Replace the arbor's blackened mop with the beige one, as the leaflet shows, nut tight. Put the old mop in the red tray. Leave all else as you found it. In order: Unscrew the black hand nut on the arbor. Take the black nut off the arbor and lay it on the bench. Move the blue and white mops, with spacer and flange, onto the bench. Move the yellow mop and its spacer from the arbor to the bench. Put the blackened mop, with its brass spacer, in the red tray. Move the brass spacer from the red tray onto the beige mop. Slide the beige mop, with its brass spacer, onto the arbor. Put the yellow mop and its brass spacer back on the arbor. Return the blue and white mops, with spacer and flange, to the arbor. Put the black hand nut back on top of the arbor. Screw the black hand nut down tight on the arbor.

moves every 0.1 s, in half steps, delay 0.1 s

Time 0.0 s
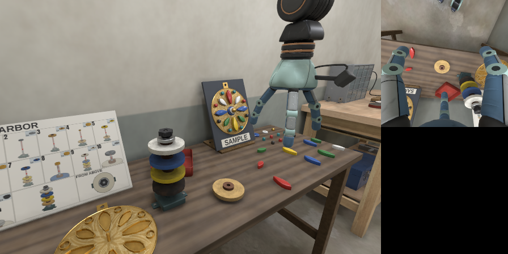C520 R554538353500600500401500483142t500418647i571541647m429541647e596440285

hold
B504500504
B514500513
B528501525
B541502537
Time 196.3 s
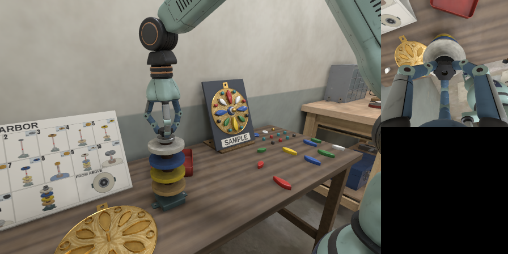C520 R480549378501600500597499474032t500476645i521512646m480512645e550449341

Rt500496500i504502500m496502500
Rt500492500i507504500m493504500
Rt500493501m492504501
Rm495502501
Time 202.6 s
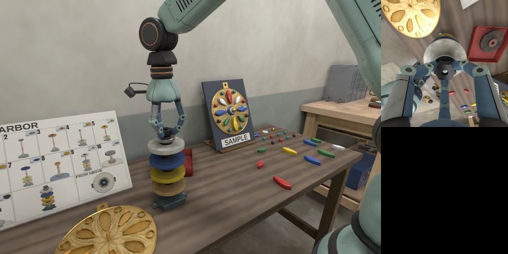C520 R480549378500600499562500579030t500477646i521513645m481512646e550449341

R498498500502614500500
R498498500502614498500
R500498500500616500500
R500498500500606500500t500528484i468479477m532479476
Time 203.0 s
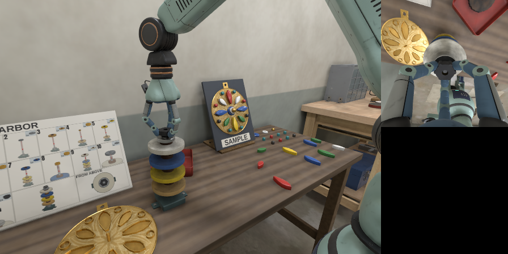C520 R480549378500600500599500515030t500477646i521513645m481512646e550449341

R500498500500566500500
R500498500500522500500
hold
hold
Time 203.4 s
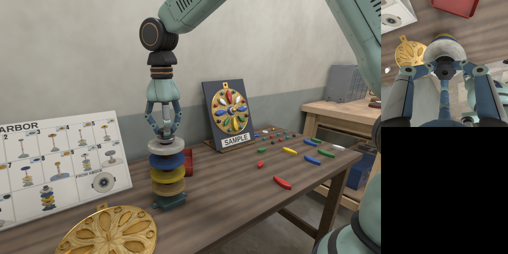C520 R480549378500600500597500474030t500477646i521513645m481511646e550449341

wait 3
R500496500
hold
hold
Rt500515493i482488491m518488490
Rt500499500i499500500m501500500
Rt500498500i502501500m498501500
Rt500496500i503502500m497502500
Rt500492500i507504500m492504500
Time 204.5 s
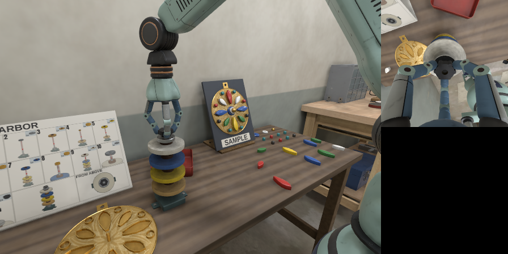C520 R480548378500600500597500474036t500474646i523514646m478513646e550449341

Rt500491500i508504500m491505500
Rt500494500i505502500m494503500
hold
R502500500500474500500
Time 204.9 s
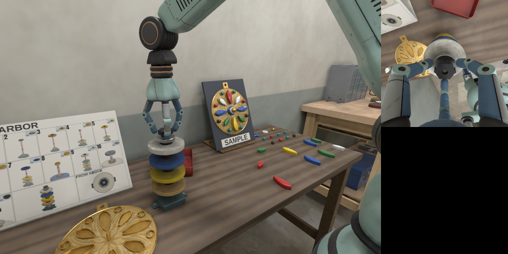C520 R480548378500600500597500474052t500466646i530517646m471517647e550449341

R502500500500428500500
R500500500500398500500
R500500500500388500500
R500500500500388500500
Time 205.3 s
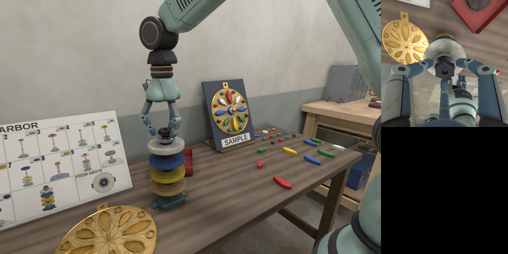C520 R480548378500600500591500542052t500466646i530517646m471517646e550449340

R500500500500386500500
R500500500500386500500
R500500500498386500500
R500500500498384500500
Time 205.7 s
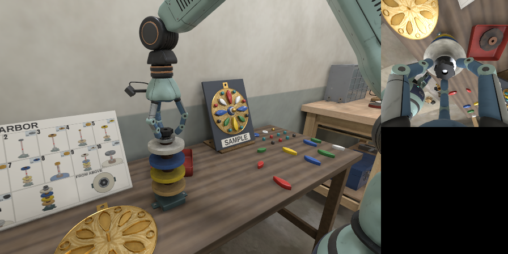C520 R480548378500600500527500596052t500466646i530517646m471517646e550449340

R500502502500386500500
R500500502500386500500
R500500500500388500500
R500500500500386500500
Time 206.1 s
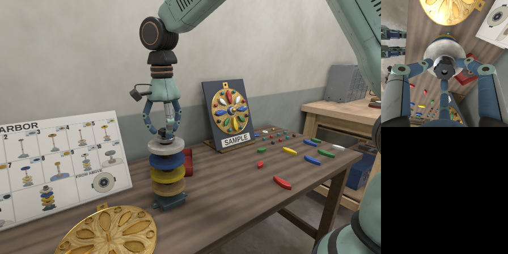C520 R480548378500600500443500582052t500466646i530517646m471517646e550449341

R500500500500386500500
R500500500500384500500
R500500500500386500500
R500500500500388500500
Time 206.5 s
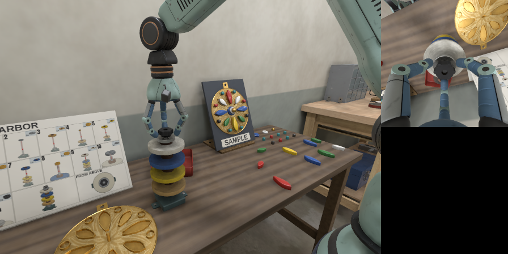C520 R480548378500600500402500520052t500466646i530517646m471517646e550449340

R500500500500388500500
R500500500500386498500
R500500500500386498500
R500500500500386500500
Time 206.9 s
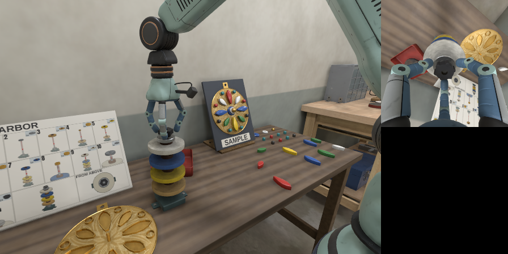C520 R480548378500600500429500430052t500466646i530517646m471517646e550449341

R500500500500388500500
R500500500500386500500
R500500500500384500500
R500500500500412500500
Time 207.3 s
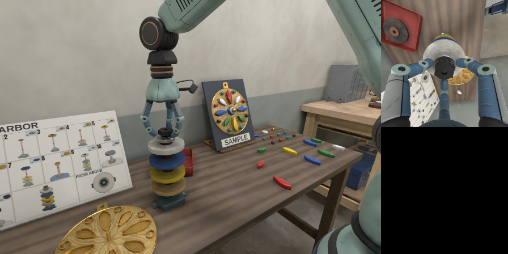C520 R480548378500600500496500400052t500466646i530517646m471517646e550449341

R500500500500458500500
hold
hold
hold
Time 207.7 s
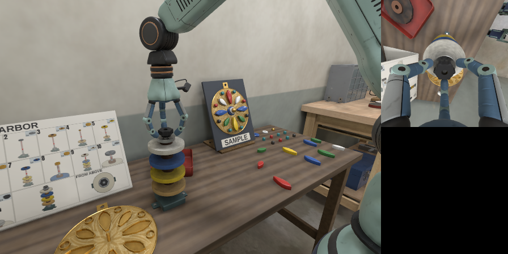C520 R480548378500600500526500403052t500466646i530517646m471517646e550449341

hold
hold
R500502500
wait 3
Rt500511500i490495500m510494500
hold
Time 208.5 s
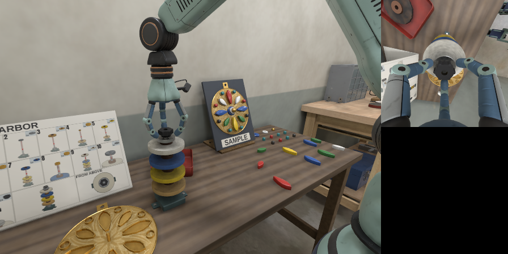C520 R480549378500600500526500403052t500466646i530517646m471517646e550449341

Rt500512500i490495500m510494500
Rt500503499i496497499m505497498
Rt500513494i484490492m517490491
Rt500523488i473484482m529484481
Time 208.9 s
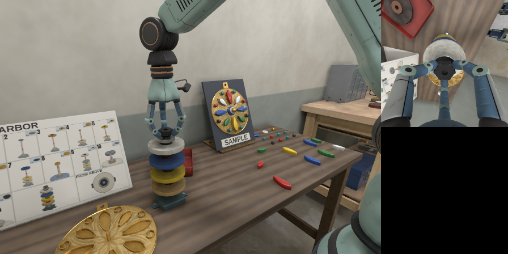C520 R480549378500600500526500403034t500475647i522513647m478512647e550449341

R500500500500526500500t500525486i470483480m531483479
R500498500500572500500t500526485i468482478m532482477
R500498498500604500500t500526485i468482477m533481476
R500498498500612500500t500523488i470484481m529482480
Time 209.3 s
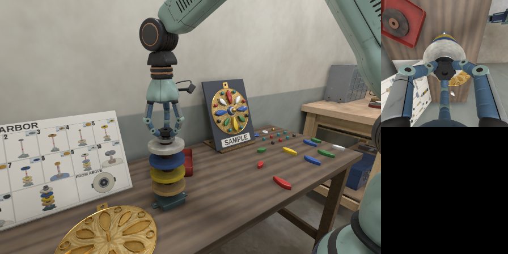C520 R480549378500600500490500401031t500477645i521512645m480512646e550449341

R500498498500614500500t500526485i467482477m532481476
R500498498500614500500t500529483i464481473m535479472
R500498498500612500500m536479472
R500498498500614500500
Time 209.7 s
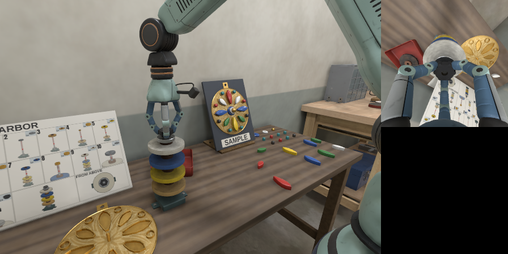C520 R480549378500600500412500453030t500477645i521512645m480511645e550449341

R500498498500614500500
R500498500500616500500
R500498500500614500500
R500498500500614500500
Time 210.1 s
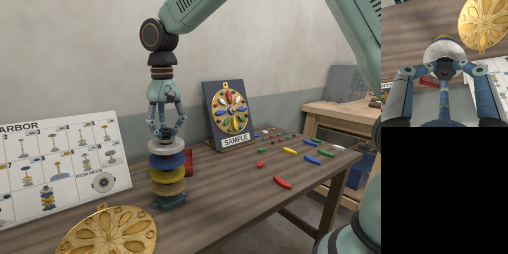C520 R480549378500600499404500527030t500477645i520512645m480511645e550449341

R500498500500614500500
R500498500502612500500
R500498500502612500500
R500498500500612500500
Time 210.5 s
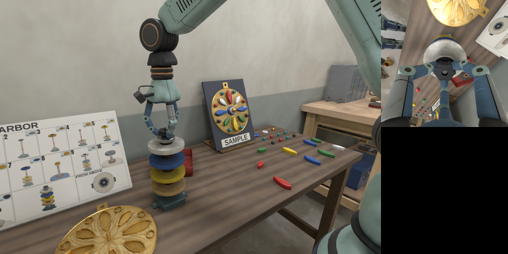C520 R480549378500600500459500591030t500477645i521512645m480511645e550449341

R500498500500614500500
R500498500500614500500
R500498500500614500500
R500498500500614500500
